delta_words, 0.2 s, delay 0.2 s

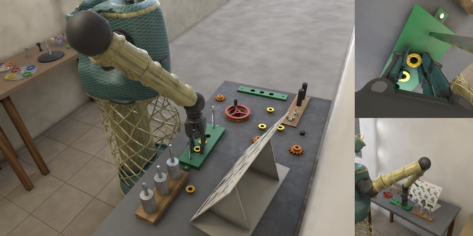R 6 821 898, 0 100 0, -96 0 28, 31. Base. Camera 862, -6 59 81, 100 10 0

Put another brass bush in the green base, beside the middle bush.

R left 1 open 14
